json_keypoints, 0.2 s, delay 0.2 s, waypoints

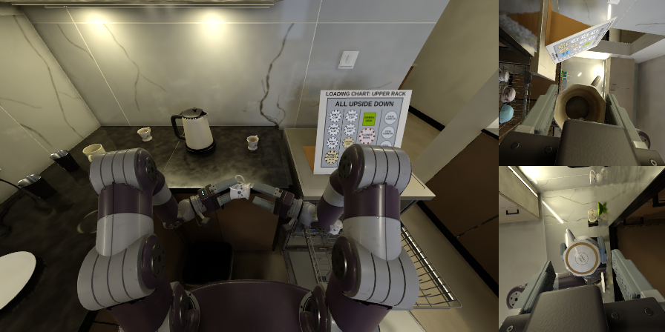R 388 -27 988, 43 90 2, 9 -2 -100, 83. L 416 55 989, 47 -88 9, -10 5 99, 67. Base. Head 0 43. Camera 25 0 1464, 73 0 -68, 0 -100 0
{"right": {"points": [336.5, -134.8, 986.2, 383.6, -25.3, 1039.5, 392.9, -27.9, 937.0]}, "left": {"points": [359.8, 160.8, 978.4, 412.1, 57.7, 1032.4, 420.6, 53.3, 946.0]}, "base": [0.0, 0.0, 0.000], "head": [0.001, 0.751]}

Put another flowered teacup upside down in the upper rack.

{"right": {"points": [351.4, -103.2, 986.3, 397.7, 6.7, 1039.5, 406.8, 4.2, 937.0]}, "left": {"points": [359.8, 160.6, 979.0, 412.4, 57.2, 1028.5, 420.0, 53.3, 951.5]}, "base": [0.5, -0.6, 0.001], "head": [0.013, 0.747]}
